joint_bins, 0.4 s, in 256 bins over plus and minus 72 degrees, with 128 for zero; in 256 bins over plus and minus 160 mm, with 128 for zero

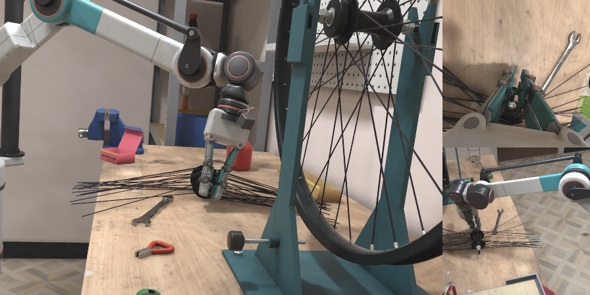R joints -14 51 108 -16 95 -118, 794 123 44, -1 -29 -96, -75 -63 20, 14. Torso joints 18. Camera 1303 -672 275, -52 84 -15, 84 54 10

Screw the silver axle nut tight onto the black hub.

124 157 110 112 159 120 51 128
